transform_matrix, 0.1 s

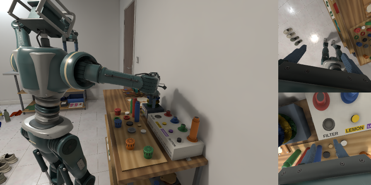R 467 -435 169, 2 -2 -100, -73 -68 0, 54. L 353 221 504, 0 0 -100, 0 -100 0, 110. Base. Camera -439 -755 583, 86 40 -32, 44 -90 5
right matrix: 0.679 -0.734 0.020 0.467 -0.734 -0.679 -0.017 -0.435 0.026 -0.003 -1.000 0.169; gripper: 0.054
left matrix: 1.000 0.000 0.000 0.353 0.000 -1.000 -0.001 0.221 0.000 0.001 -1.000 0.504; gripper: 0.110
base: 0.000 0.000 0.000

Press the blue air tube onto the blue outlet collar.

right matrix: 0.680 -0.733 0.028 0.458 -0.732 -0.680 -0.026 -0.390 0.038 -0.003 -0.999 0.194; gripper: 0.053
left matrix: 1.000 0.000 0.001 0.353 0.000 -1.000 -0.001 0.221 0.001 0.001 -1.000 0.504
